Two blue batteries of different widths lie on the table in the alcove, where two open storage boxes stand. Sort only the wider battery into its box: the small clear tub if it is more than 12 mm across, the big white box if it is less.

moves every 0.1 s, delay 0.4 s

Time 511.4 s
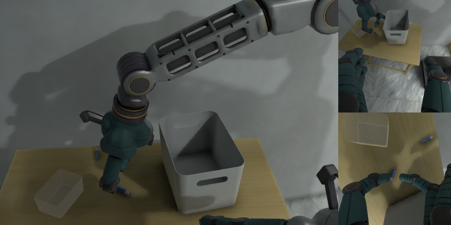C536 R464694438480597509526497596028t500471708i537664706m500527711r463664706e587574454 L547644356472563572595507530202t500620732i537383734m500383734r463383734e658521318

R502509500
R501504500
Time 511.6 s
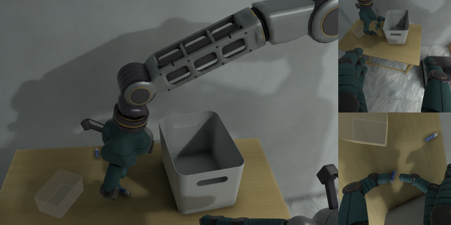C536 R464699438480597509526496596027t500471708i537664706m500526711r463664706e587579453 L547644356472563572595507530202t500620732i537383734m500383734r463383734e658521318

hold
hold
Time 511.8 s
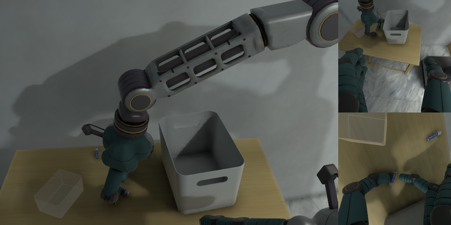C536 R464704439479597509526496596027t500471708i537664706m500526711r463664706e586582453 L547644356472563572595507530202t500620732i537383734m500383734r463383734e658521318

R502500502501500500500t500500501m500498500
Rt500504501m500495500
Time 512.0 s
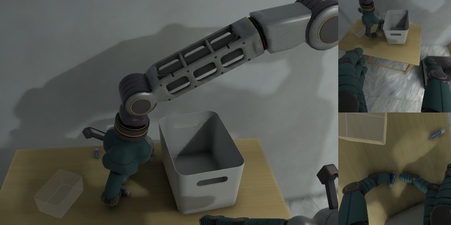C536 R464706438479597509526497596026t500471707i537664706m500526711r463664706e586583453 L547644356472563572595507530202t500620732i537383734m500383734r463383734e658521318

hold
R502500502m500495500
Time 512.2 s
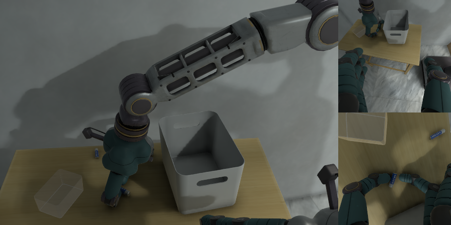C536 R464706438479597509526497596026t500472707i537664706m500526711r463664706e586584453 L547644356472563572595507530202t500620732i537383734m500383734r463383734e658521318

Rt500503501m500495500
Rt500503501m500495500
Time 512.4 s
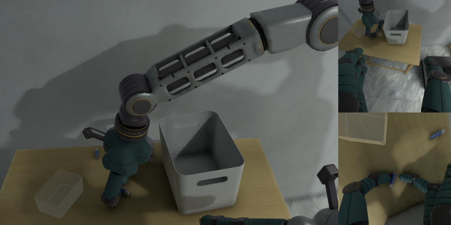C536 R464706438479597510526496596025t500472707i537664706m500525711r463664706e586584453 L547644356472563572595507530202t500620732i537383734m500383734r463383734e658521318

Rt500503500m500495500
Rt500504500m500495500
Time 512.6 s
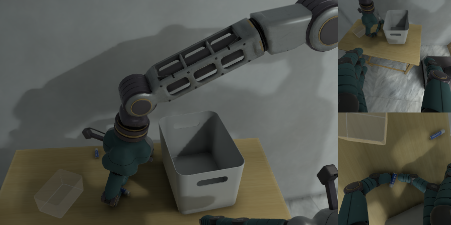C536 R464706438479597510526496596019t500475707i537664706m500522711r463664706e586584453 L547644356472563572595507530202t500620732i537383734m500383734r463383734e658521318

Rt500499500m500499500
Rt500500499i500498502m500498498r500498502
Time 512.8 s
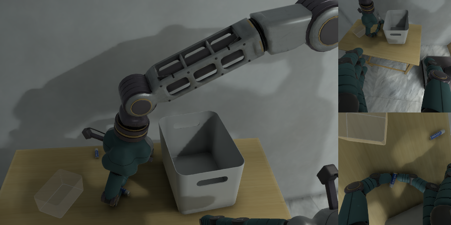C536 R464706438479597510526496596014t500476708i537664706m500519711r463664706e586584453 L547644356472563572595507530202t500620732i537383734m500383734r463383734e658521318

Rt500501499i500493506m500495497r500493506
Rt500503499i500490509m500494497r500490509
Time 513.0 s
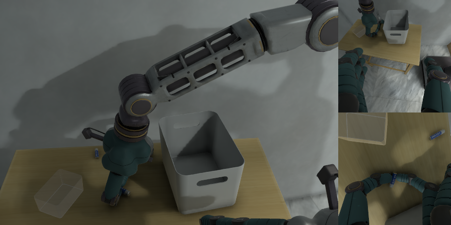C536 R464706438479597510526496596011t500478707i537664706m500517711r463664706e586584453 L547644356472563572595507530202t500620732i537383734m500383734r463383734e658521318

Ri500490509r500490509
R502498501t500504499i500490508m500495498r500490508
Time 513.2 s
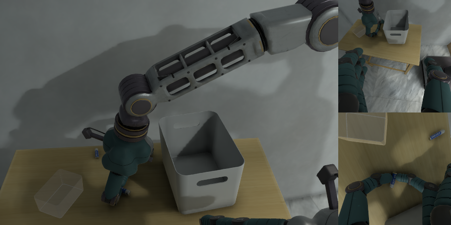C536 R464706438479597510526496596010t500478707i537664706m500516711r463664706e586584453 L547644356472563572595507530202t500620732i537383734m500383734r463383734e658521318

R502497500i500489508m500495498r500488509
R502496500i500491507r500486510
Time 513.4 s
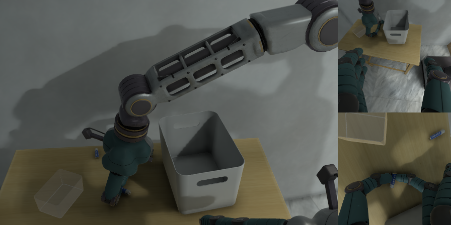C536 R464706439479597510526496596009t500478707i537660710m500515710r463661710e586584453 L547644356472563572595507530202t500620732i537383734m500383734r463383734e658521318

R501497499t500504499m500494498
R501497499i500499500r500493505
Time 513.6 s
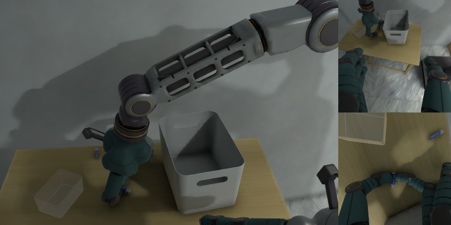C536 R464706439479597511526495596007t500479707i537654715m500514710r463658712e586584452 L547644356472563572595507530202t500620732i537383734m500383734r463383734e658521318

R501497499m500494497
R501493499t500505498i500498501m500493497
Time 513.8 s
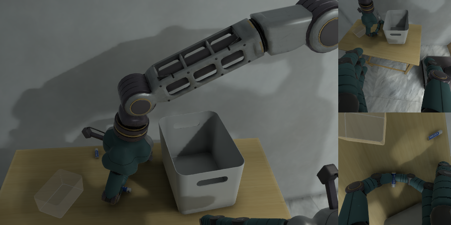C536 R464705439480597511526494596006t500479707i537644723m500513710r463651717e586585452 L547644356472563572595507530202t500620732i537383734m500383734r463383734e658521318

R501487499i500494504
R501480500i500493504
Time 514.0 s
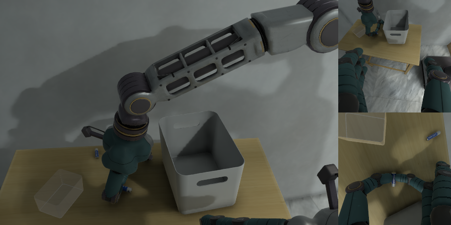C536 R464704439480597512526493596006t500479707i537643724m500513710r463645722e586584452 L547644356472563572595507530202t500620732i537383734m500383734r463383734e658521318

R501476502t500504498i500495503m500495497
R502477502t500502499i500500499m500497498r500505496
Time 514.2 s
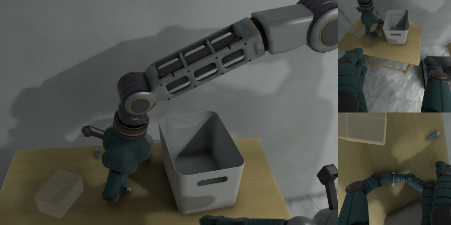C536 R464703439480597512526493596006t500479708i537641724m500513710r463643724e586584452 L547644356472563572595507530202t500620732i537383734m500383734r463383734e658521318

R502480501i500503498r500508494
R502488500i500504497r500510493
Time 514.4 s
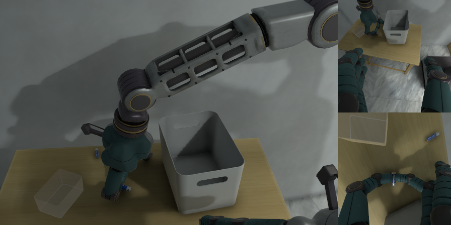C536 R464701438479597511526495596005t500480708i537638726m500513711r463639726e587581452 L547644356472563572595507530202t500620732i537383734m500383734r463383734e658521318

R501494501i500502498r500512492
R502499501t500503498m500496498
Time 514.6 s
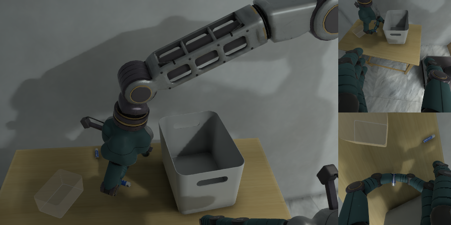C536 R464697439479597510526495596005t500480708i537635728m500513711r463639726e587577452 L547644356472563572595507530202t500620732i537383734m500383734r463383734e658521317

Rt500503499i500501499m500497499
Ri500502499r500504497
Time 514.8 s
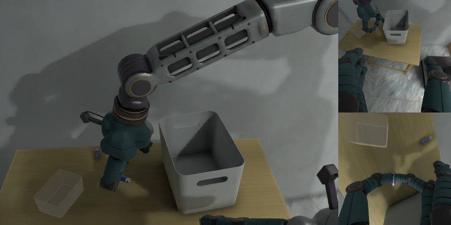C536 R464692439479597510526496596006t500480708i537637727m500513711r463638727e588574453 L547644356472563572595507530202t500620732i537383734m500383734r463383734e658521317

R499491500500499503500i500502499
R495484500501498506500i500502499
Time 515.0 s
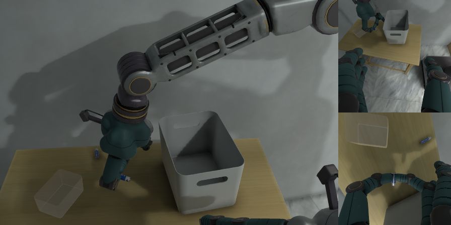C536 R464692439479597510526496596006t500480708i537638726m500513711r463645723e588574453 L547644356472563572595507530202t500620732i537383734m500383734r463383734e658521318

R490477499501498511500m500496497
R487476498502497514500t500503498i500497502m500495497r500500499
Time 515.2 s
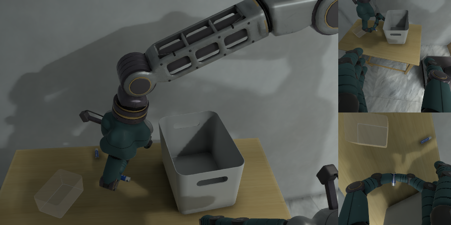C536 R464692439479597510526496596005t500480708i537638725m500513711r463649720e588574453 L547644356472563572595507530202t500620732i537383734m500383734r463383734e658521318

R484478497503497516500i500493504m500494497r500498501
R481481497503497518500t500504498i500491505r500497502
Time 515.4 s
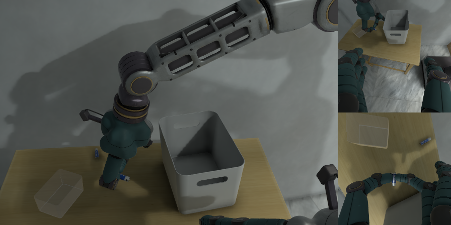C536 R463691439478597510526496597005t500480708i537640724m500514711r463649719e588572453 L547644356472563572595507530202t500620732i537383734m500383734r463383734e658521318

R479485498503496519500t500504497i500491504m500493496r500500499
R479488498503496519500t500505497i500492504r500501499 L501498501
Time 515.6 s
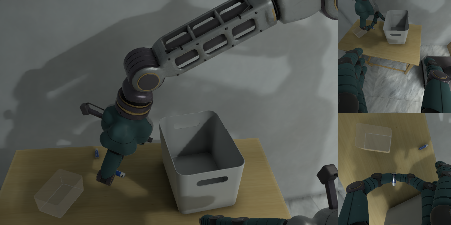C536 R460686438468594510524498597005t500480708i537640724m500514711r463649720e590565452 L547644356472563572595507530202t500620732i537383734m500383734r463383734e658521318

R478491497503497519500i500494503
R477493497503497519500i500496502
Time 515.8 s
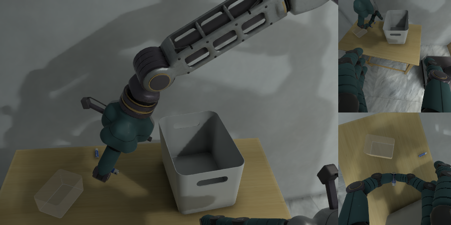C536 R456682437457589511521499598005t500480708i537636727m500514711r463642724e593557449 L547643356472563572595507530202t500620732i537383734m500383734r463383734e658521318

R476495497504497518500
R475497497503497517500
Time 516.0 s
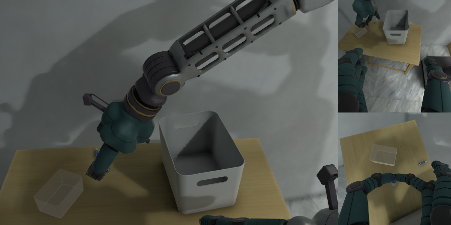C536 R450679437445583510518500598005t500480708i537630729m500514711r463639726e596553446 L547644356472563572595507530202t500620732i537383734m500383734r463383734e657521318

R474499496503497516500
R475501497503498514500
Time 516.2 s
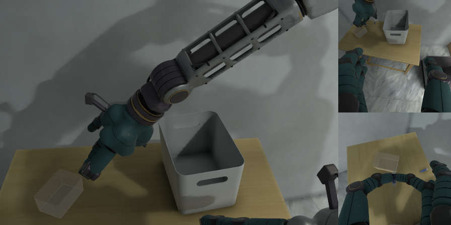C536 R445677435434575509515501599005t500480708i537627731m500514711r463637728e598553440 L547644356472563572595507530202t500620732i537383734m500383734r463383734e658521318

R478503496502499509500
R482504497501500505500
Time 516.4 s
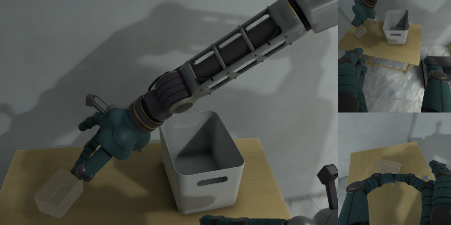C536 R439676435425566509512501599005t500480708i537625732m500514711r463637728e599556433 L547644356472563572595507530202t500620732i537383734m500383734r463383734e658521318

R489504500
hold
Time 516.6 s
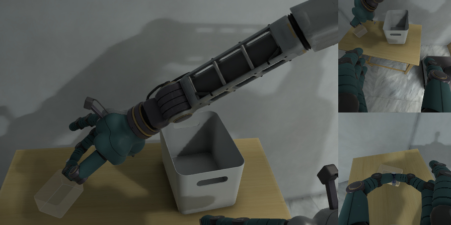C536 R433676434419558508510501600005t500480708i537625732m500514711r463637728e599564427 L547644356472563572595507530202t500620732i537383734m500383734r463383734e658521318

Rt500504498i500499501m500494497r500505497
R502498501t500503498i500499500m500496498r500506496
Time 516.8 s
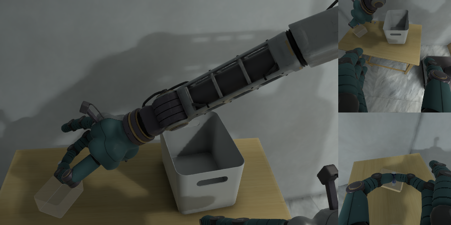C536 R429677433417555507509500600005t500480708i537625732m500514711r463637728e599571423 L547644356472563572595507530202t500620732i537383734m500383734r463383734e658521318

Rt500502498i500506497r500509494
R498502502i500510495r500509494
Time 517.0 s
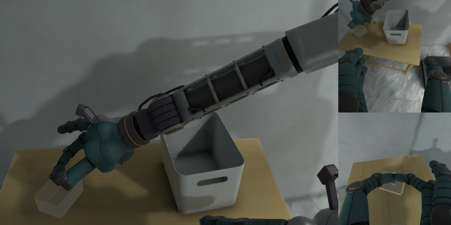C536 R426678432416554508509500600005t500480708i537625732m500514711r463636728e598575424 L547644356472563572595507530202t500620732i537383734m500383734r463383734e658521318

R495507503500501501500i500512494r500510493
R496514504i500509495r500508494
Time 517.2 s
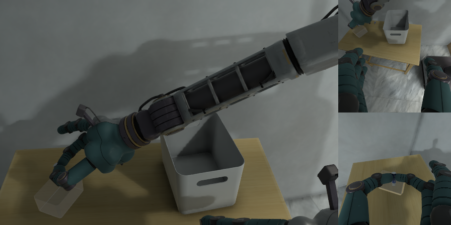C536 R427678432416553508509500600005t500480708i537625732m500514711r463638727e598576423 L547643356472563572595507530202t500620732i537383734m500383734r463383734e658521317

R498518503
R500518503t500503498i500501500m500495498r500503498
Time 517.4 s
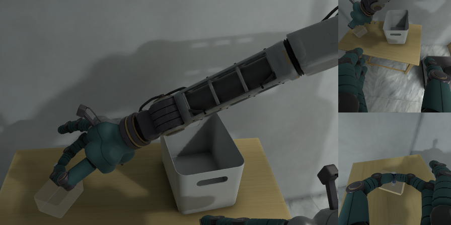C536 R427678432416553508509500600005t500480708i537626732m500514711r463639726e598576423 L547644356472563572595507530202t500620732i537383734m500383734r463383734e658521318

R501516501i500496503m500496498r500502498
R501511501500500501500t500502499i500497501m500497499r500504497
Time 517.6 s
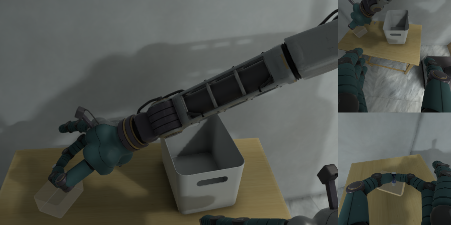C536 R425681433416553509510500600006t500480708i537635727m500514711r463646722e598579423 L547644356472563572595507530202t500620732i537383734m500383734r463383734e658521318

R501508501i500501499r500503497
R501504500i500504497r500499500
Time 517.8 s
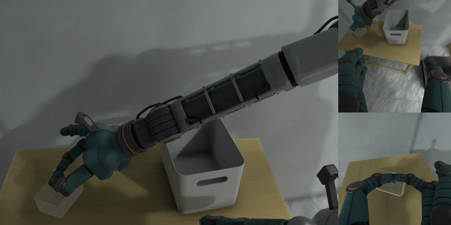C536 R425685433416553509510500599006t500480708i537638725m500513711r463645722e597583423 L547644356472563572595507530202t500620732i537383734m500383734r463383734e658521318

Ri500505498m500497498
Rr500495503
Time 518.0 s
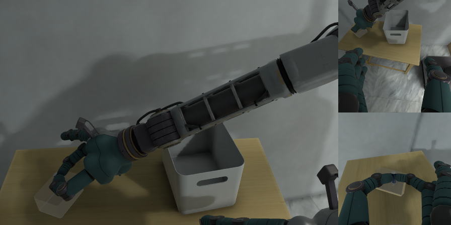C536 R425689433416553509510500599005t500480708i537636727m500513711r463646721e597587423 L547644356472563572595507530202t500620732i537383734m500383734r463383734e658521318

Ri500502499r500495503
Rm500497499
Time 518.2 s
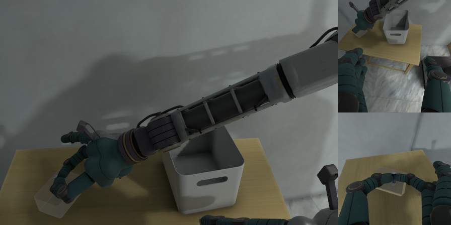C536 R425690433415553509510500599006t500480708i537636726m500513711r463648720e597589423 L547644356472563572595507530202t500620732i537383734m500383734r463383734e658521318

Rt500501500m500499500r500501500
Rt500499500m500501500r500503498
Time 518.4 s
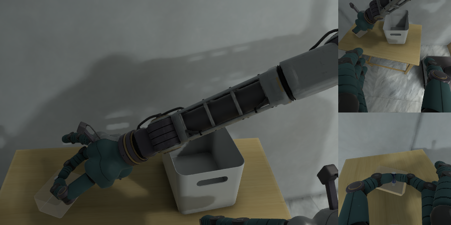C536 R425691433415552509510500599005t500480708i537640724m500513711r463646721e597590422 L547644356472563572595507530202t500620732i537383734m500383734r463383734e658521318

Rr500503498
Rt500498500m500502500
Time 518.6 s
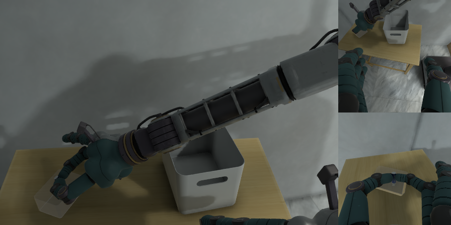C536 R425691433415552509510500599006t500480708i537641724m500513711r463642723e597590422 L547644356472563572595507530202t500620732i537383734m500383734r463383734e658521318

Rt500494500i500509494m500508500r500509494
Rt500493500i500516489m500510500r500513490
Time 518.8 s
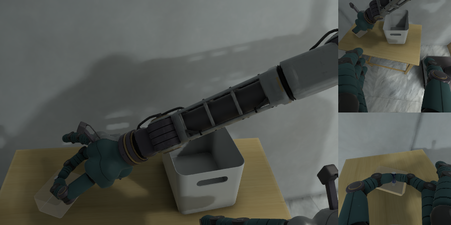C536 R425691433415552509510500599006t500480708i537641724m500514711r463643723e597590422 L547644356472563572595507530202t500620732i537383734m500383734r463383734e658521318

Rt500496500i500517487r500514489
Ri500513490m500504500r500511491
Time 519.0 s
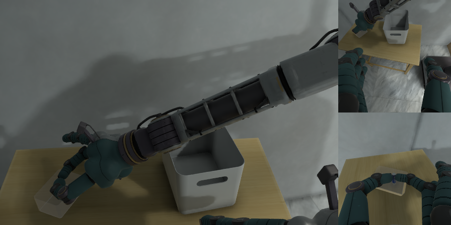C536 R425691433415552509510500599007t500479708i537641724m500514711r463645721e597590422 L547644356472563572595507530202t500620732i537383734m500383734r463383734e658521318

Ri500508493
Ri500505496r500504497
